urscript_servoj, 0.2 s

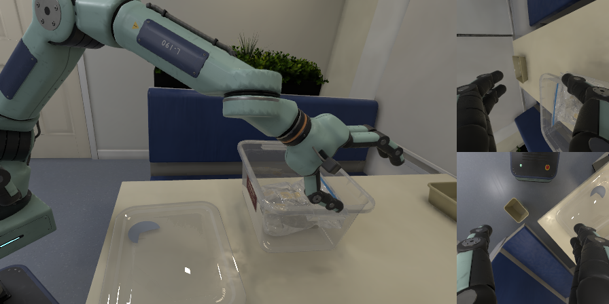R joints -36 31 3 67 -56 116 -90, 532 9 335, 0 0 -100, 0 100 0, 152, tips 0 -92 177, 15 90 178, -15 90 178. L joints -7 36 -23 71 -75 36 64, 841 537 263, 64 56 -53, -39 -35 -85, 113, tips 0 68 176, 15 -67 178, -15 -67 178. Torso joints 339. Camera 837 39 500, -46 77 -44, 83 55 10
servoj([-0.6252, 0.5404, 0.0505, 1.1744, -0.9725, 2.0220, -1.5633]) # right
rq_move(0) # right
set_thumb([0.000, -0.092, 0.177]) # right
set_index([0.015, 0.090, 0.178]) # right
set_middle([-0.015, 0.090, 0.178]) # right
servoj([-0.1162, 0.6240, -0.4032, 1.2441, -1.3165, 0.6303, 1.1199]) # left
rq_move(66) # left
set_thumb([0.000, 0.068, 0.176]) # left
set_index([0.015, -0.067, 0.178]) # left
set_middle([-0.015, -0.067, 0.178]) # left
set_torso([0.339])

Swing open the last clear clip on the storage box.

servoj([-0.1075, 0.6000, -0.4111, 1.2762, -1.3230, 0.6042, 1.1341]) # left
rq_move(67) # left
set_index([0.015, -0.068, 0.178]) # left
